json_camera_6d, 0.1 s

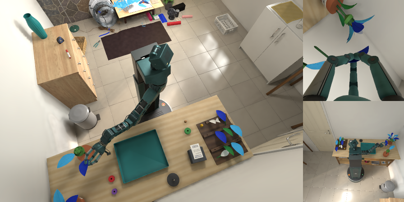R -433 423 1106, -56 77 -31, 22 -23 -95, 1, tips 0 -7 151, 7 4 152, -11 6 152. Base. Camera 1478, -1 -40 -92
{"arm": {"position": [-0.433, 0.423, 1.106], "rotation": [0.801, 0.598, 0.040, 0.217, -0.226, -0.950], "gripper": 0.001, "thumb": [0.000, -0.007, 0.151], "index": [0.007, 0.004, 0.152], "middle": [-0.011, 0.006, 0.152]}, "base": [0.000, 0.000, 0.000]}

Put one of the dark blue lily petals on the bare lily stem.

{"arm": {"position": [-0.472, 0.407, 1.112], "rotation": [0.793, 0.603, 0.082, 0.257, -0.209, -0.944], "gripper": 0.000, "thumb": [0.000, 0.000, 0.148], "index": [-0.004, -0.003, 0.146], "middle": [0.001, 0.000, 0.146]}, "base": [0.000, 0.000, 0.000]}
